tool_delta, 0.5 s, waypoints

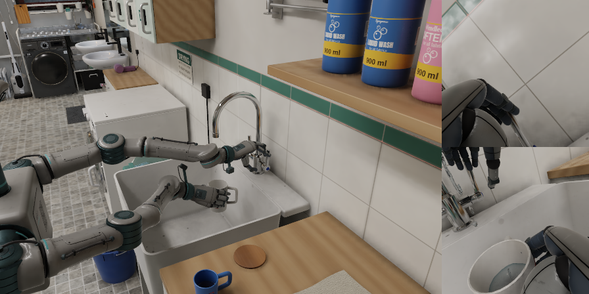R -31 771 1170, 39 54 75, 89 1 -46, 70, tips 15 5 123, 21 91 122, 4 89 123, -13 86 119, -28 86 105. L 137 634 1170, 60 74 31, -66 68 -33, 56, tips 15 -10 122, 21 -85 123, 4 -77 122, -12 -86 120, -27 -87 105. Camera 1593, -1 44 90, 100 3 0

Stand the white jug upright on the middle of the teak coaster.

R500501500500500500486t502532494i500482501m500491499r500496500 L500494504501500500510t500500500i500500500m501479501r500500500l500500500
